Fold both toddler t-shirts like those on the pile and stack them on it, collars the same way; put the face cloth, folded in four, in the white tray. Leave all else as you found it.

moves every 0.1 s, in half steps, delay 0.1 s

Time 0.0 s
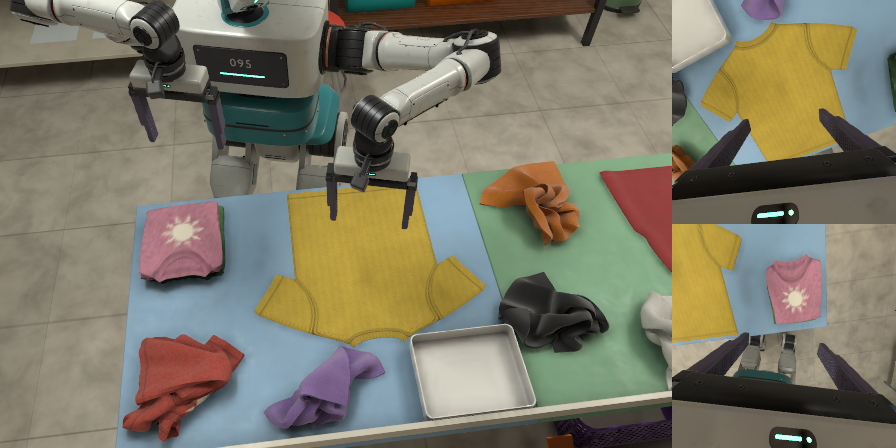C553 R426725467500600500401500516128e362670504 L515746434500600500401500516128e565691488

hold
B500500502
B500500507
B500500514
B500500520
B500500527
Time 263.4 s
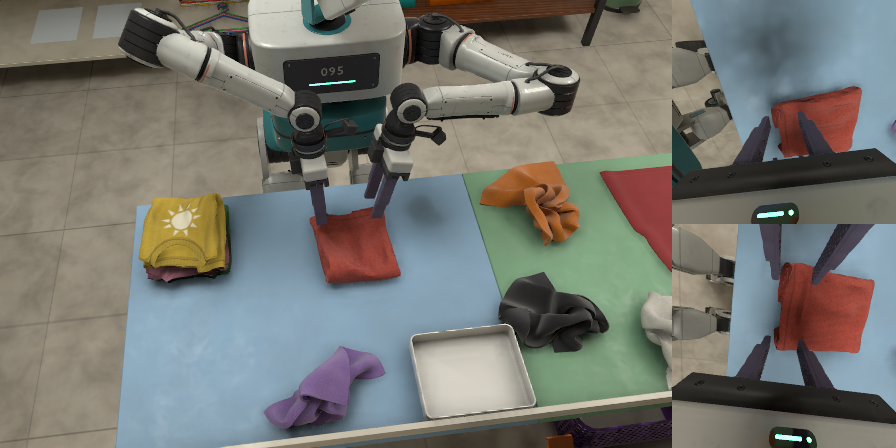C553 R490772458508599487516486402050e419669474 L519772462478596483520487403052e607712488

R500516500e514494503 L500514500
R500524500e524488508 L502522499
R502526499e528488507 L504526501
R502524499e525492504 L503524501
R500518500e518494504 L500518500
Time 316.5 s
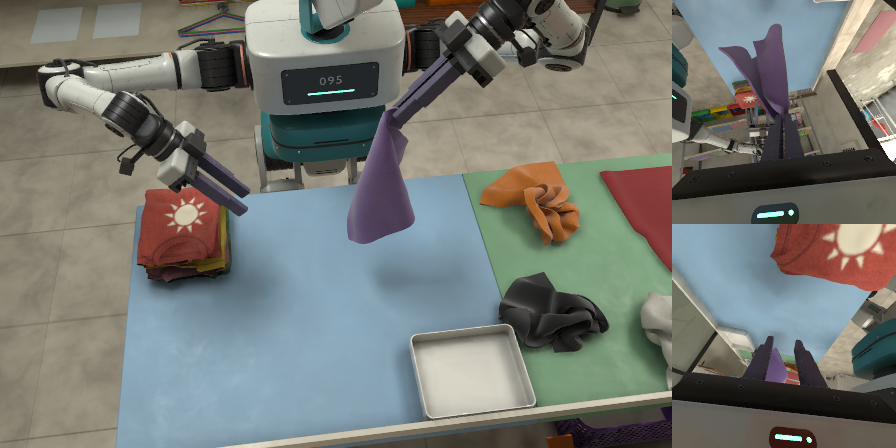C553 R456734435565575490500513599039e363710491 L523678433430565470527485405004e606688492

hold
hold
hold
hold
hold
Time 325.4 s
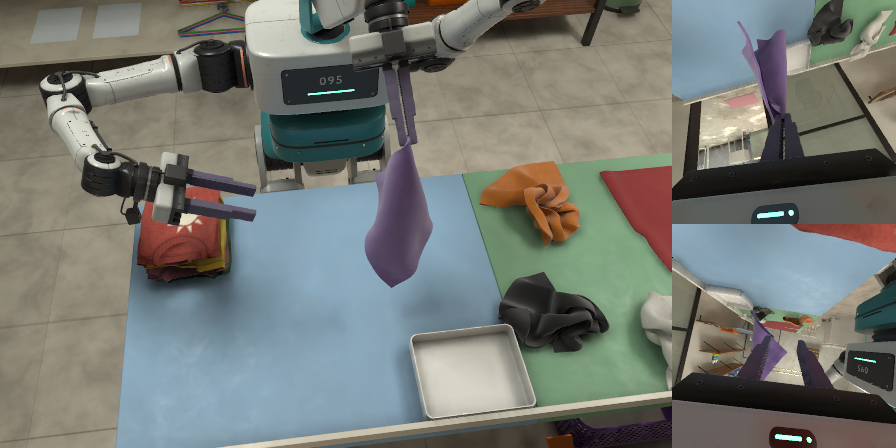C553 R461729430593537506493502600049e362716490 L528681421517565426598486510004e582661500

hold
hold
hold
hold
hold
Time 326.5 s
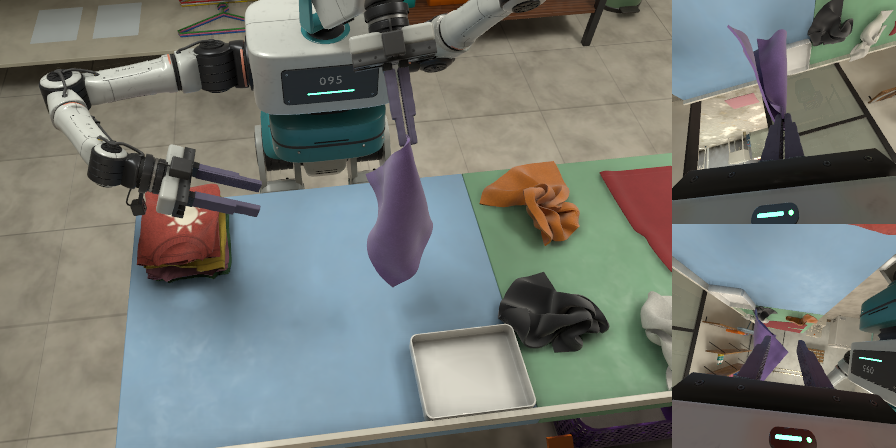C553 R465726433593538498501502600049e360717494 L528681421517565426598486510004e582661500

R550474531499528503500
R556472531499532503500
R561476527498532501500
R563480522499532498500e507470491
R563484515500530500500e514456474
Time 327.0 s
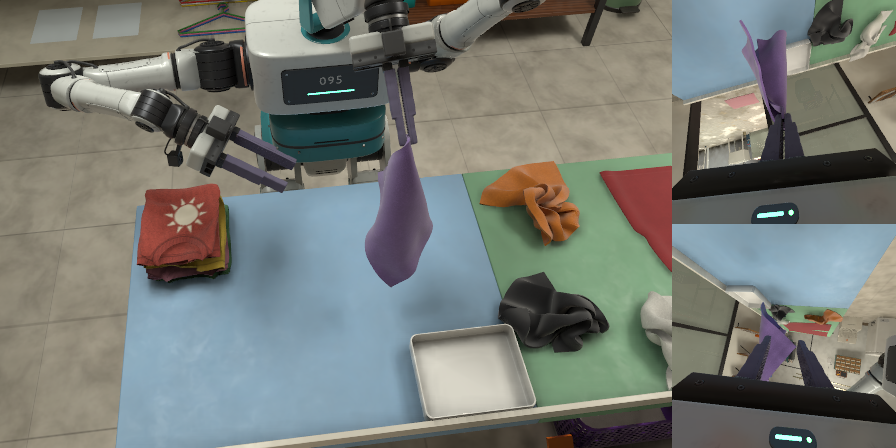C553 R479720440588539474527504596049e359716498 L528681421517565426598486511004e582661500

R561486510498526501500e524446459
R563490505500526500500e535432449
R565490502500526500500e552418443
R563492498500524500500e564416441
R560494495499522498500e575422443
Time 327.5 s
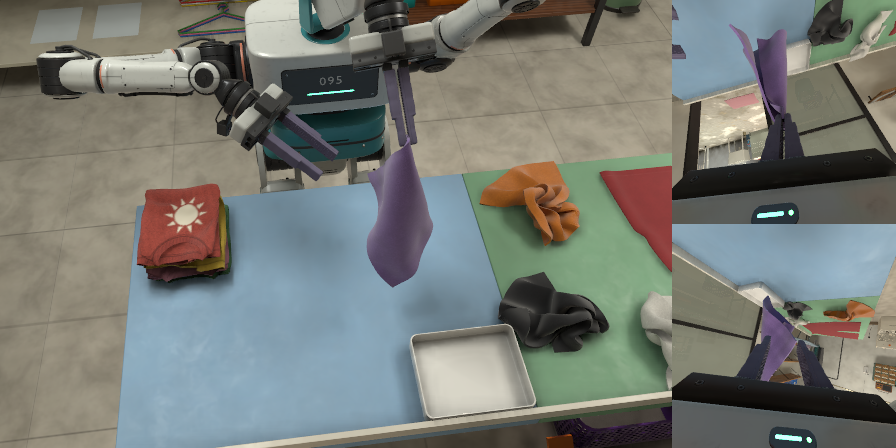C553 R497717443578540453549506587049e368699486 L528681421517565426598486511004e582661500

R551494494499520496500
R538496495499514498500
R520498497499508498500
hold
R500500500
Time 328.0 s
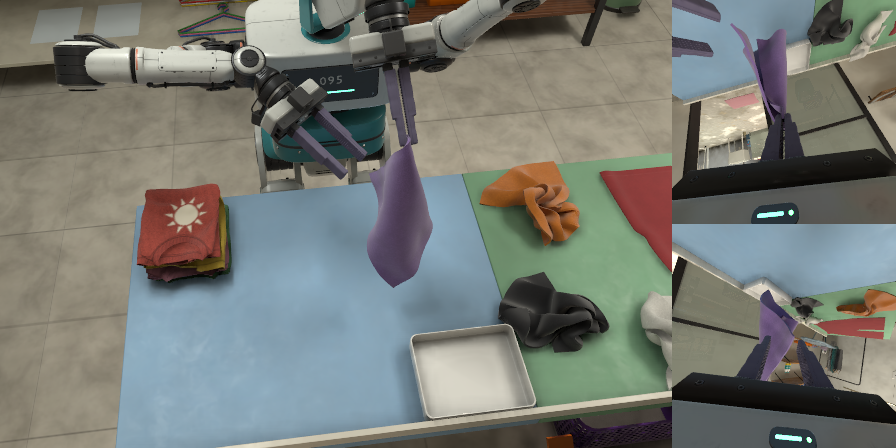C553 R507717442572539442561506579049e384684475 L528681421517565426598486511004e582660500

R499500498500500500500
hold
R500500500
hold
hold
hold
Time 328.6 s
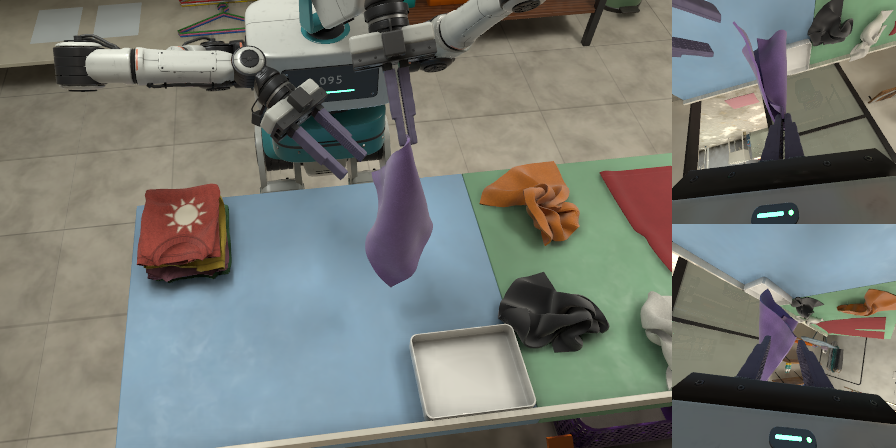C553 R507717441572539442561506579049e384684474 L528681421517565426598486510004e582660500

hold
hold
R511504500
R521508499
R530512493
R535516490
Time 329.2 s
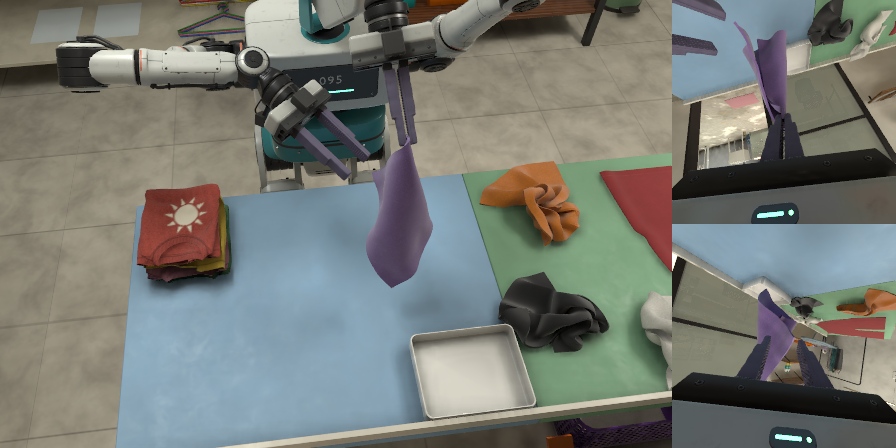C553 R510717441572539442561506579049e387683472 L528681421517565426598486511004e582660500

R534518483
R532518478e538498476
R524514478
R517510483
R507506489
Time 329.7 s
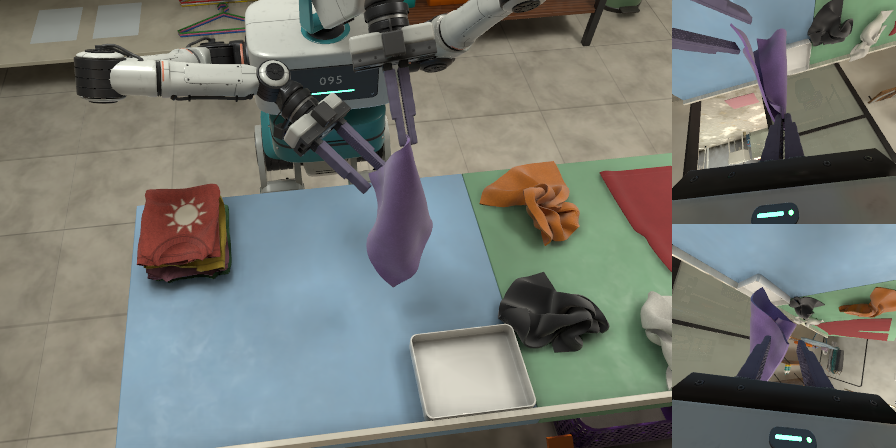C553 R518722437572539442561506579049e397683465 L528681421517565426598486511004e582660500

hold
R500500500
hold
hold
hold
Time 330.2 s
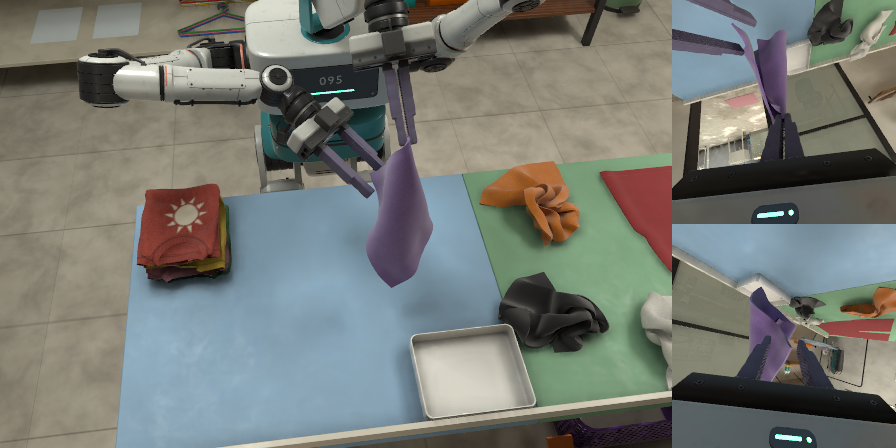C553 R519723435572539442561506579049e398684464 L528681421517565426598486510004e582660500

R500500500500500500460
R500500500500500500460
R500500500500500500460
hold
hold
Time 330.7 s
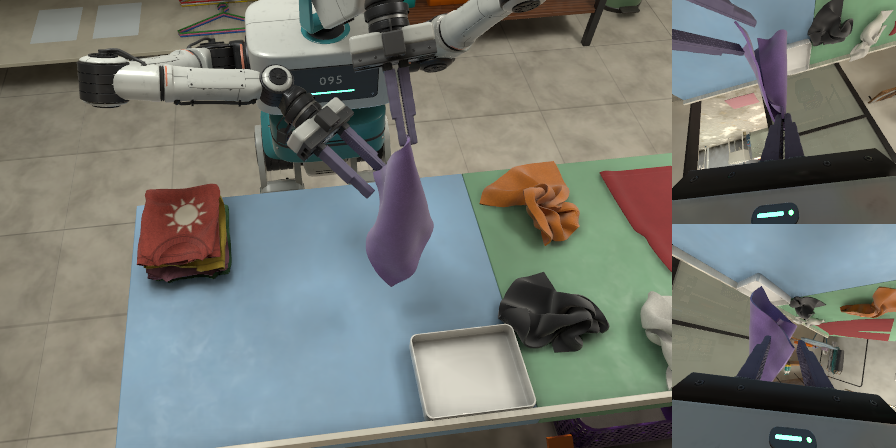C553 R519723435572539442561506579049e398684464 L528681421517565426598486510004e582661500

R500500500500500500467
hold
hold
hold
hold
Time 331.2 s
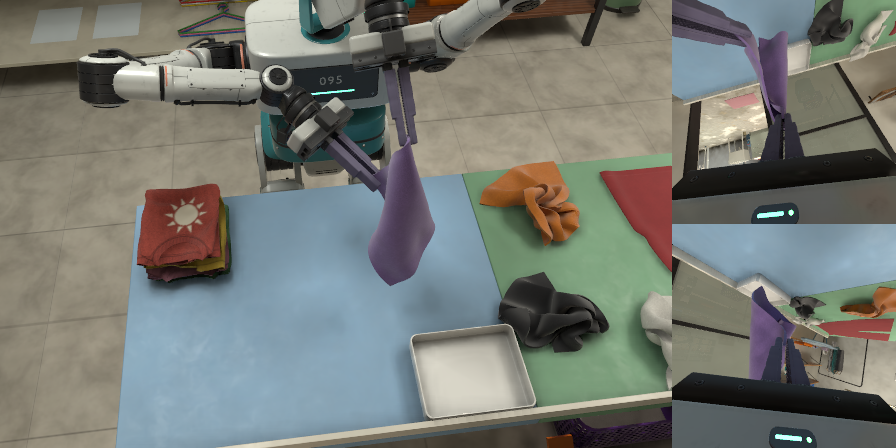C553 R519723435572539442561506579003e398684464 L528681421517565426598486511004e582661500

hold
hold
hold
hold
hold
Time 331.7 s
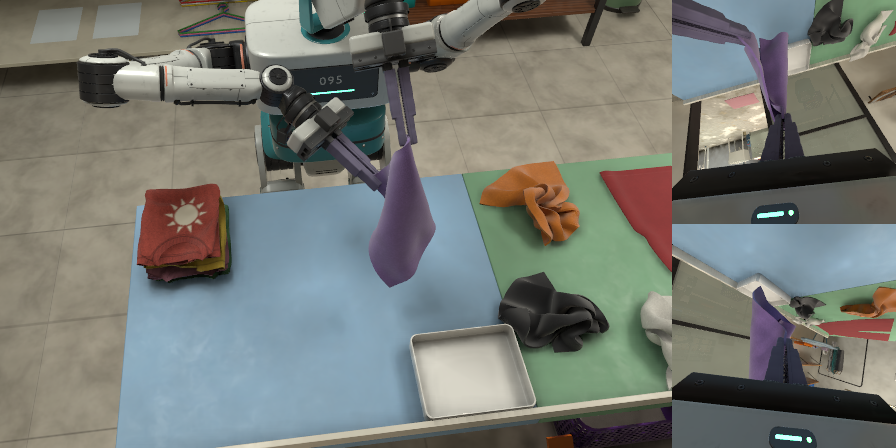C553 R519723435572539442561506579003e398684464 L528681421517565426598486511004e582661500

hold
hold
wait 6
R494500500501498504500 L503502501502504499500
R489498500502496506500 L505504502502508499500
R483498500502494510500 L508506504504514499500
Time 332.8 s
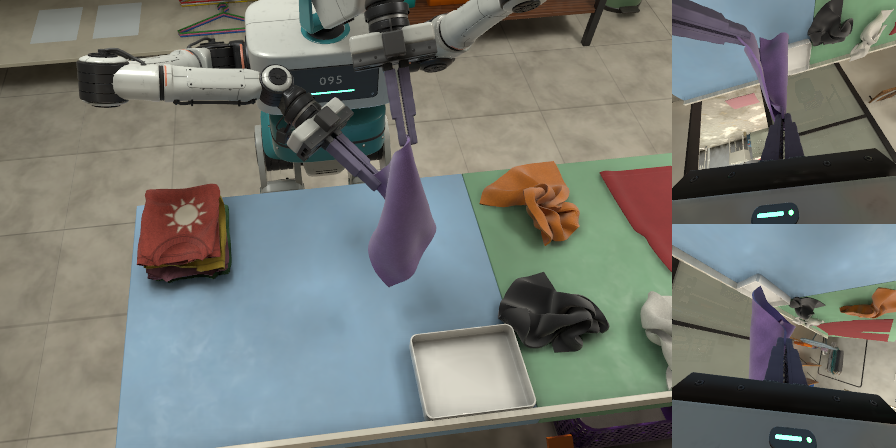C553 R519723435572540443560506580003e397683465 L528681421516566426599486509004e582661500

R479498501502492512500 L511508507505520496500
R477498500504490511500 L514510508507524495500
R475496501505488513500 L514512510508526497500
R473496501504488516500 L512514510508526497500
R474496503504488516500e480492526 L512514510509526495500e533518509
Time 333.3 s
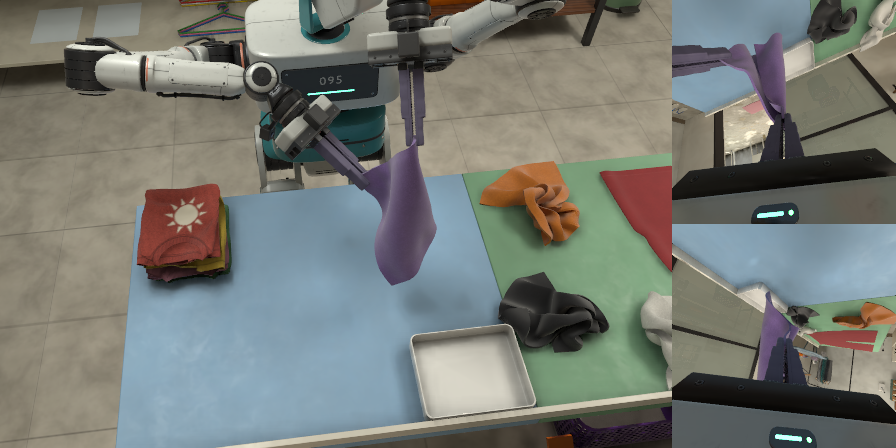C553 R513722435572549450552510585003e390682471 L531684423504569428598483490004e592666501

R474496503504488516500 L511514513509526495500
R475494503504488516500 L509512514508526497500
R475496503504488516500 L509514514508526497500
R476496504504488516500 L509516514509526495500
R476496504503488514500 L505516515509526495500
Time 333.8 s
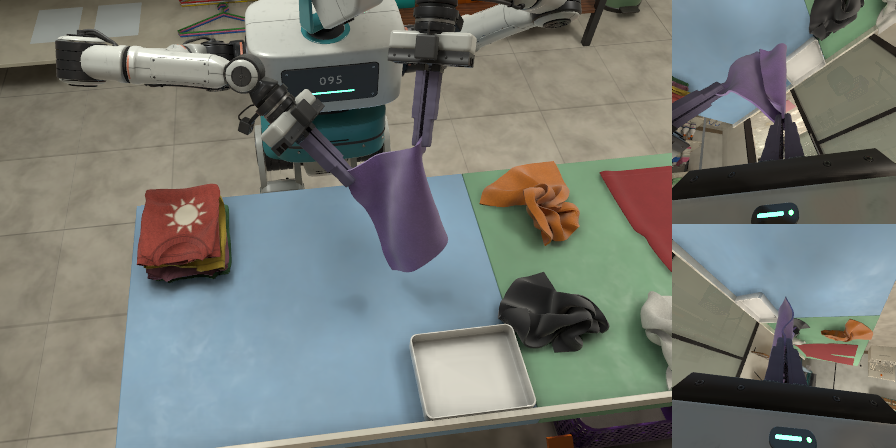C553 R506720436569560460541513590003e385682475 L534687426489574434592481465004e600672502

R478494504503488514500 L505516513507526495500
R480494503505488515500 L505518513507526495500
R481494505504488516500 L504518516509526497500
R481494505504488516500 L502516516509526497500
R479494506504488516500 L500518517507526495500
